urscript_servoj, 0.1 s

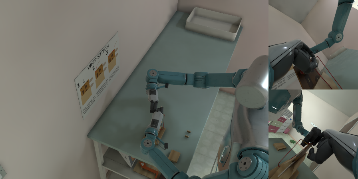R joints 58 25 -36 64 117 -88 -78, 510 -91 168, -16 60 -78, -15 77 62, 5, tips 18 33 107, 18 61 107, 7 44 74. L joints 42 6 -38 74 118 -57 -83, 475 -111 171, -5 -87 -49, -2 50 -87, 0, tips 18 -39 106, 19 -51 108, 7 -44 66. Torso joints 282. Base. Camera 351 828 1339, 19 -66 -72, -96 -27 0
servoj([1.0042, 0.4284, -0.6252, 1.1197, 2.0434, -1.5344, -1.3663]) # right
rq_move(242) # right
set_thumb([0.018, 0.033, 0.107]) # right
set_index([0.018, 0.061, 0.107]) # right
set_middle([0.007, 0.044, 0.074]) # right
servoj([0.7359, 0.1065, -0.6565, 1.2902, 2.0571, -0.9954, -1.4443]) # left
rq_move(255) # left
set_thumb([0.018, -0.039, 0.106]) # left
set_index([0.019, -0.051, 0.108]) # left
set_middle([0.007, -0.044, 0.066]) # left
set_torso([0.282])
set_base([0.000, 0.000, 0.0000])

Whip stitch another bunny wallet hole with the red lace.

servoj([1.0033, 0.4294, -0.6247, 1.1209, 2.0434, -1.5331, -1.3656]) # right
rq_move(254) # right
set_thumb([0.018, 0.038, 0.107]) # right
set_index([0.018, 0.056, 0.108]) # right
servoj([0.7358, 0.1064, -0.6565, 1.2897, 2.0574, -0.9963, -1.4451]) # left
set_thumb([0.018, -0.040, 0.106]) # left
set_index([0.020, -0.047, 0.105]) # left
set_middle([0.007, -0.044, 0.067]) # left
